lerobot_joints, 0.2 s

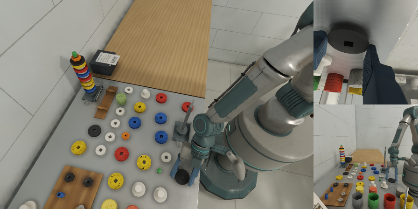R joints -44 28 130 88 29 -130, 297 424 23, -11 57 -81, -99 -6 9, 55. Torso joints 89. Camera 384 591 714, 21 -51 -83, -90 -44 4
{"j1.pos": -43.8, "j2.pos": 27.6, "j3.pos": 129.7, "j4.pos": 88.0, "j5.pos": 29.2, "j6.pos": -130.0, "grip.pos": 61, "t1.pos": 89.3}

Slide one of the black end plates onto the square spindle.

{"j1.pos": -44.2, "j2.pos": 23.8, "j3.pos": 129.8, "j4.pos": 82.0, "j5.pos": 28.8, "j6.pos": -123.7, "grip.pos": 47, "t1.pos": 89.3}
